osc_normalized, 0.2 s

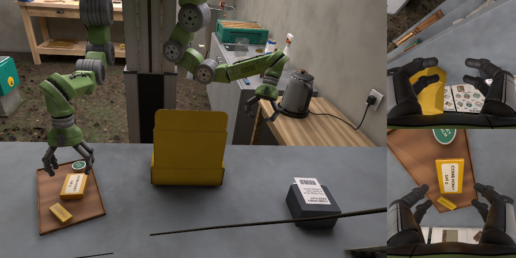R 612 -203 97, 14 1 -99, -7 100 0, 85, tips 19 -51 147, 18 51 147, -18 51 146, -18 -50 147. L 341 470 127, 43 -25 -87, 50 86 0, 46, tips 18 31 130, 18 -31 131, -18 -31 131, -18 31 131. Base. Camera 1275 99 674, -84 9 -54, 7 100 6

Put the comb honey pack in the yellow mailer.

[0.006, -0.005, -0.185, 0.000, 0.004, 0.015, -0.35, 0.000, 0.000, 0.000, 0.000, 0.000, 0.000, 0.000, 0.000, 0.000, 0.000, 0.000, 0.000, 0.000, 0.000, 0.000, 0.000, 0.000, 0.000, 0.28, 0.000, 0.000, 0.000, 0.000, 0.000, 0.000, 0.000, 0.000, 0.000, 0.000, 0.000, 0.000, 0.000, 0.000, 0.000]
